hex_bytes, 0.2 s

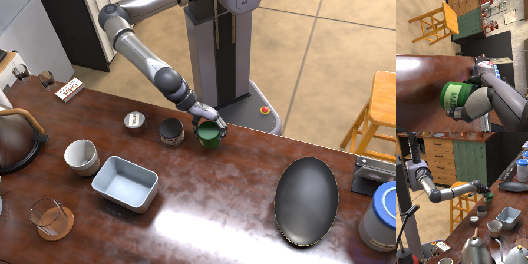R -42 962 645, 0 90 -43, 100 -1 -2, 52, tips 12 11 105, 18 76 106, 4 75 105, -10 70 102. Camera 1024, -6 82 56, 100 7 0

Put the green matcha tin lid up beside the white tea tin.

8377E283181E7DB7A8895800800800800800800800800800800800800
